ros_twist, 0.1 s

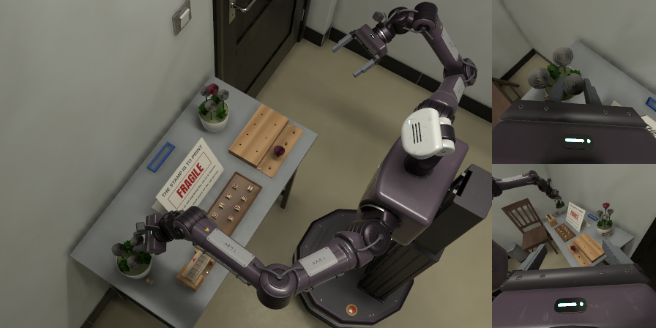R 395 -270 1142, 41 83 -38, 87 -48 -13, 110. L 647 540 955, 56 37 -74, 56 -83 1, 37. Base. Camera 165 786 2565, 19 -37 -91, -84 -53 3

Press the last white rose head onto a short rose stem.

right_twist: {linear: {x: 0.003, y: 0.002, z: -0.001}, angular: {x: 0.00, y: 0.00, z: 0.00}}
right_gripper: {position: 0.110}
left_twist: {linear: {x: -0.005, y: -0.009, z: 0.035}, angular: {x: 0.00, y: 0.00, z: 0.00}}
left_gripper: {position: 0.025}
cmd_vel: {linear: {x: 0.000, y: 0.000}, angular: {z: 0.00}}
